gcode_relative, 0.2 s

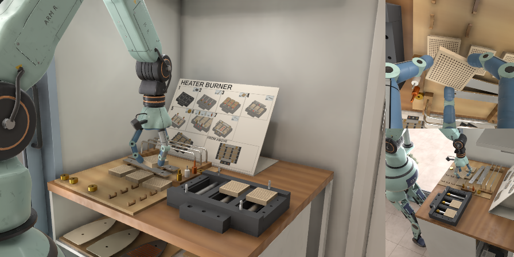R 447 82 87, -1 0 -100, 30 95 0, 57, tips 0 -35 145, 33 18 146, -33 18 146. Base. Camera -246 -577 405, 77 59 -24, 61 -79 2

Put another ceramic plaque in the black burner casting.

G91 G1 X11.6 Y-32.8 Z-0.3 A-0.1 B-0.4 C-15.8 S42.5
